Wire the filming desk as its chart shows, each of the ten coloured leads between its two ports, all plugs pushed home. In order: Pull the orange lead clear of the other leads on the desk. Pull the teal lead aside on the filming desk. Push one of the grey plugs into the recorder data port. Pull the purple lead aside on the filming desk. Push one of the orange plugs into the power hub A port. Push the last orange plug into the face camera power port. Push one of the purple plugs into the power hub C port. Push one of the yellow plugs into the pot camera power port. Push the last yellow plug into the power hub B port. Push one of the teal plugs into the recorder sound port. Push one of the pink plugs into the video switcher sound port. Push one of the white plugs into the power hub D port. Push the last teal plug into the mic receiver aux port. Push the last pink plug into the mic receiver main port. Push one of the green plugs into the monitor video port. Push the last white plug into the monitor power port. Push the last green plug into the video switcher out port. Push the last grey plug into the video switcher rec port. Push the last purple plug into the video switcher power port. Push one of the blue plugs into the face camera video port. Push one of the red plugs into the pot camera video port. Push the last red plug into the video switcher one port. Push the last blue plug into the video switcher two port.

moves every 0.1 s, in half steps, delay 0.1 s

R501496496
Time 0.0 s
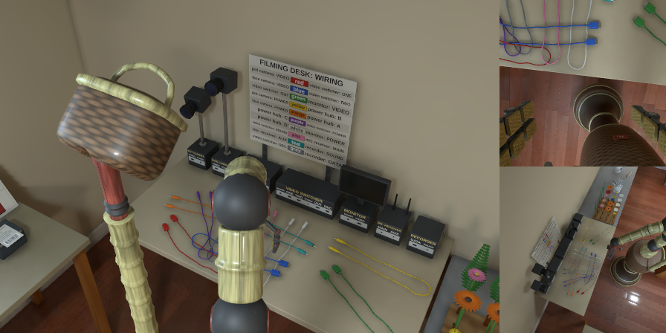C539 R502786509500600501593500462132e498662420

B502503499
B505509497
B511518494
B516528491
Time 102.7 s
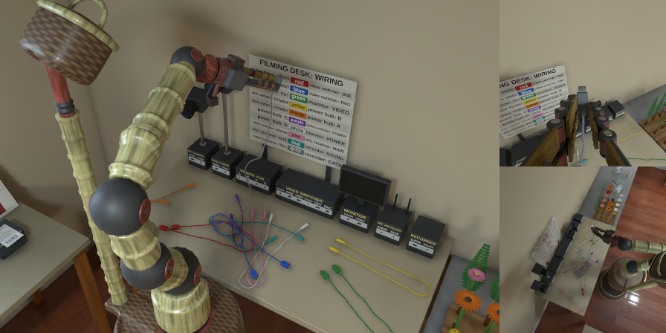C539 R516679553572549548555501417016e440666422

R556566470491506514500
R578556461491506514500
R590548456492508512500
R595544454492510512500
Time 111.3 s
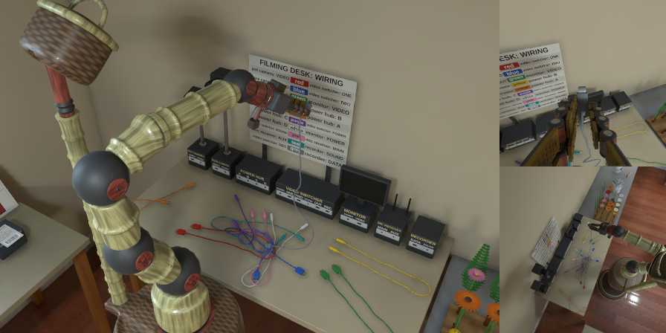C539 R533695557561557555567499426016e430663435

R418476545506488496500e529504463
R424470540508488496500e533506471
R436458536508488494500e530504478
R456448524508492496500e523500489
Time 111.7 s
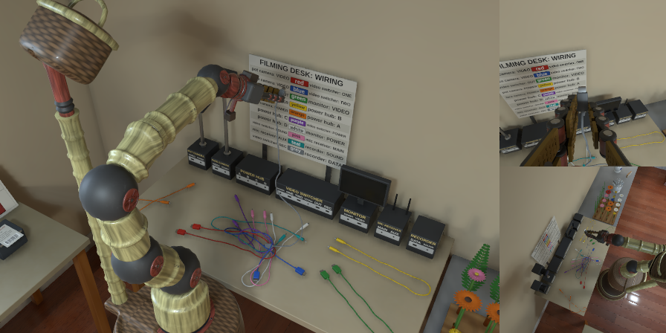C539 R516689567559551563573499432016e437664428

R477438511505496497500e514496496
R492434504505498497500
R498438499
R501440496503500497500
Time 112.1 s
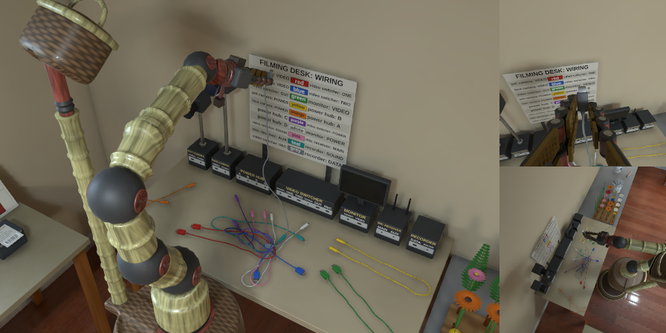C539 R512677570558547566575500434016e439663428

R501438496506500496500
R501438496506500496500
R501440496
R501446496503500497500
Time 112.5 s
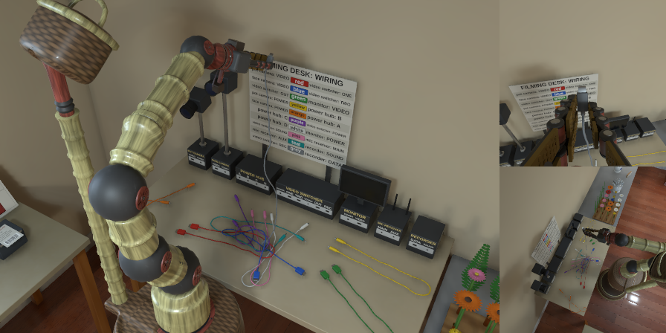C539 R511666570559544567575500434016e439662429

R501458496503500497500
R501476496
R502488494
hold
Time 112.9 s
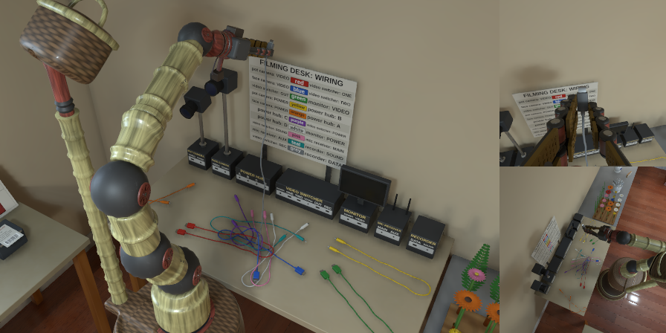C539 R512657570560542568575500434016e440661430

hold
hold
hold
R502498494
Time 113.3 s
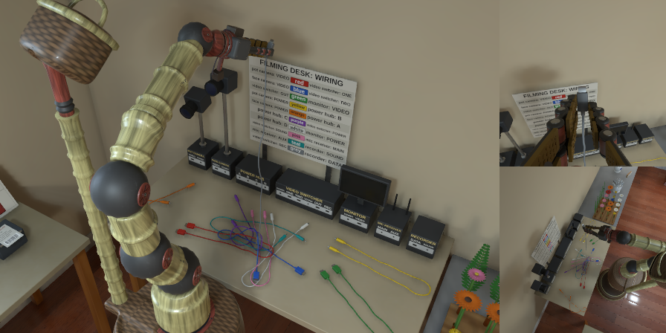C539 R512657570560542568575500434016e440661430

R503498492
R503496492
hold
R502496494
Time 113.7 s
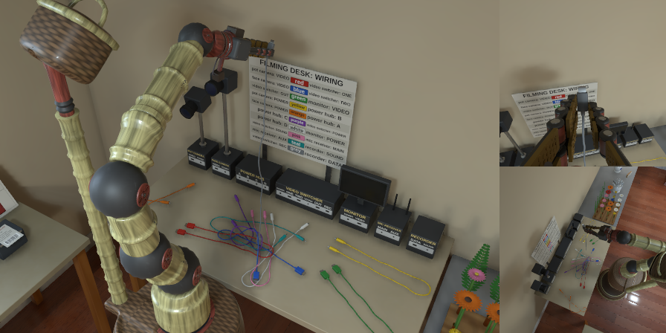C539 R512657570560542568575500434016e439662430

hold
hold
hold
hold
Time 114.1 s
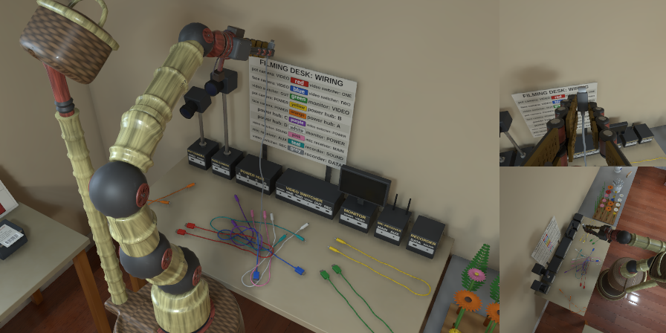C539 R512658570560542568575500434016e439662430

R521502488499502502500
R545510479497506503500
R569516470496508505500
R584520462494510504500
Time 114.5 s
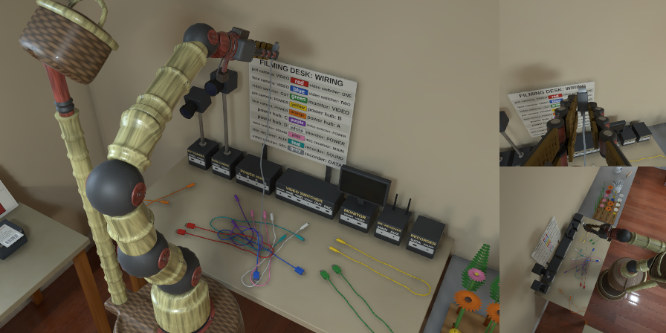C539 R518659567561544566574500432016e435661433

R594522457494512504500
R597524456494514506500
R597526456494514506500
R596526458494512506500
